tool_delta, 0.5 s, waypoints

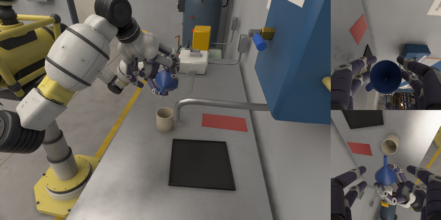R -39 393 812, 35 84 41, -93 29 21, 137, tips 29 -79 235, 29 83 235, -29 83 235, -29 -83 235. L 17 462 905, 62 5 -78, 7 -100 -1, 66, tips 29 48 233, 29 -43 233, -29 -64 234, -29 66 235. Camera 661, -1 58 81, 100 1 0

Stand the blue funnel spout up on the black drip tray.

R498498573500502499496t500498500i500495500m500495500r500505500 L500500500500500500499t500501500i500501500m500513499r500486499
